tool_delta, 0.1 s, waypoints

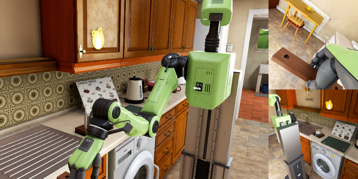R -116 405 535, 0 100 0, -51 0 -86, 30, tips 15 24 124, 24 68 125, 6 68 125, -10 43 56. Base. Camera 605, 1 22 98, 100 -4 0

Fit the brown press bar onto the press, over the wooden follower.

R499499500499500499486t503528491i498485496m499486495r500500500 B500500412
